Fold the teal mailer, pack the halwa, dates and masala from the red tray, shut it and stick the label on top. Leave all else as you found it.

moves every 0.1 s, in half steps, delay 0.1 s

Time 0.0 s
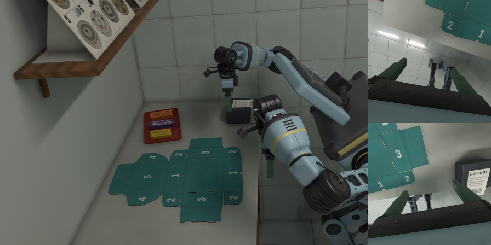C529 R521719676500600500508500600110e581691715 L544716552500600500507500600110e572697491

hold
R500494500 L500496500
R502482501e491508501 L502484501e504482500
R503468499e487504501 L503468499e508466501
R502456501499500502500e488492497 L502454501e508456501
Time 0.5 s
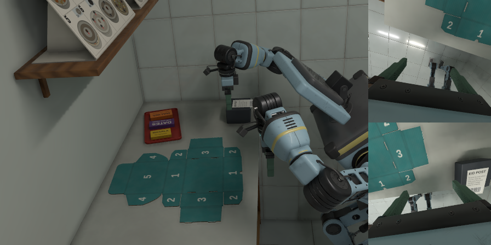C529 R521715676500600500508500600110e579691715 L544712552500600501507499600110e573694491

R502448501e491480492 L502448501499500502500e507454505
R500450500e494472489 L500450500e507456505
R499460497e499466491 L500460500500500500500e506460502
R498462499e503460493 L500460500e506460502
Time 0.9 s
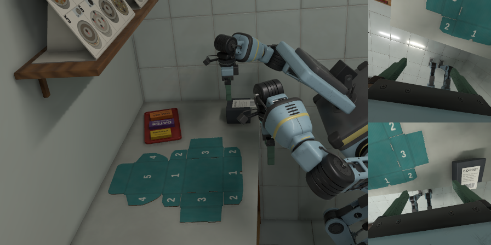C529 R521705676499600500508500600110e578687714 L544703552499600500507500600110e574686492

R500460500e505458493 L500460500e506458502
R500460500e503460493 L500462500e506460502
R500460500e503460493 L498460499e506460502
R498462499e503462493 L498462499e506462502
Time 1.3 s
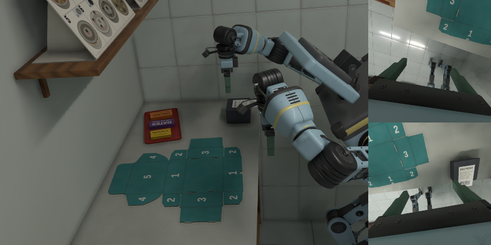C529 R521695676499600500508500600110e579676712 L544693552500600500507500600110e576675493

R498466499e502464494 L498464499e504464502
R500464500e502462494 L500464500e504462502
R499468502e503462497 L499466502e504462502
R497480501501500498500e503470499 L497478501e504470500
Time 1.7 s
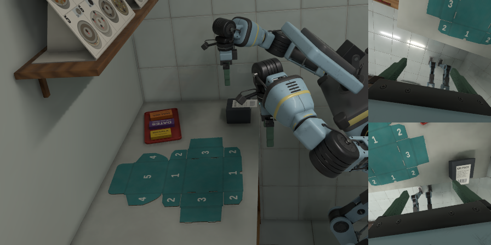C529 R521688676499600500508500600110e580668711 L544685552500600500507500600110e577667493

L497494501501500498500
L498502499
hold
hold
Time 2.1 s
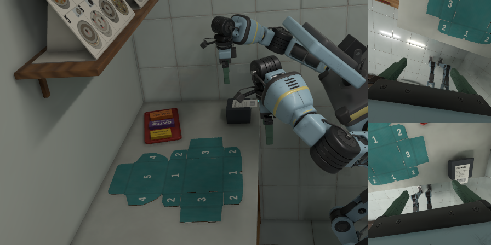C529 R520688676500600500508500600110e580667710 L543685552501600501507499600110e577665493

hold
R485504444467514506497e500502504 L474536515500500500490
R469506389436528507493e497518507 L446574529502500501480
R466492372421538501500 L435594535
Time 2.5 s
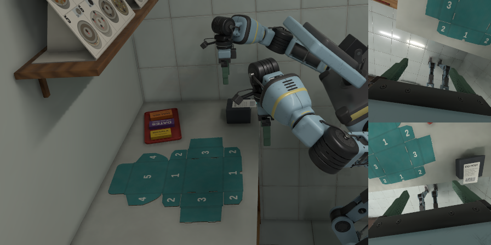C529 R519688668496599485515516598103e580667711 L540689554501600501507499600097e576666493

R471472374416540492497 L435592535504500500490
R477448386413542485500 L438588534
R478432399414544476497 L438588534504500502490e468536528
R478422419418542469500 L438590534504502502500e469534532
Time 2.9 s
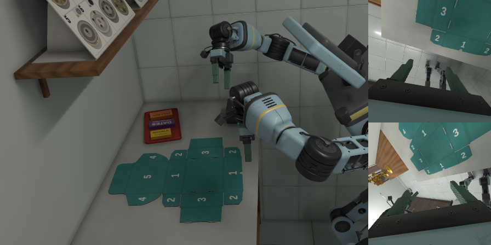C529 R512681643489574433543564564097e577675712 L526709561501600503507497600074e568675499

R478418440422538464500 L438590534504502502490e470534535
R475418461429532463500 L438588534504500502500
R473418476431528462495 L439586535504500502494
R467418490430528455500 L446578529504500502500
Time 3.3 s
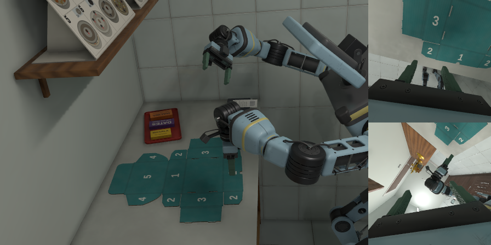C529 R507663632481533407571570510092e576682714 L512728569501600506508494600055e561683506

R461414505426526449497e501528509 L455562524504500502497
R456416522423524445500e502526510 L469542517
R452422536424522444497 L483526510
R450438546429520443500 L491510505
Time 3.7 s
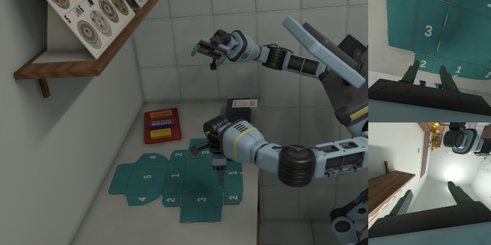C529 R499646634467490406589531466086e576688715 L504741573501600507508493599052e557690514

R449450552434516446500
R448464560435514448500
R447474567433514447495
R442488575429512441500
